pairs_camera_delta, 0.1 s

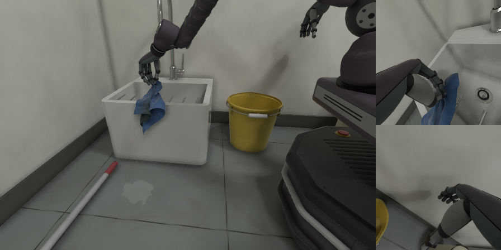R 589 -441 953, 1 89 45, 12 -45 89, 114, tips 15 -24 137, 21 109 141, 4 109 141, -13 110 136, -28 111 118. L -166 -206 930, -3 88 48, 81 30 -51, 0, tips 19 -36 139, 22 -46 143, 8 -40 140, -12 -42 136, -27 -45 121. Camera 616, -1 -89 -45

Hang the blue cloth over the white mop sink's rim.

R: position x=+0 y=+0 z=+0 | L: position x=+2 y=+17 z=+24 rotation rx=+0.0 ry=+0.0 rz=+0.2 thumb thumb_x=+1 thumb_y=-39 thumb_z=-20 index index_x=-6 index_y=+26 index_z=-15 middle middle_x=-2 middle_y=+10 middle_z=-6 ring ring_x=+0 ring_y=+0 ring_z=+0
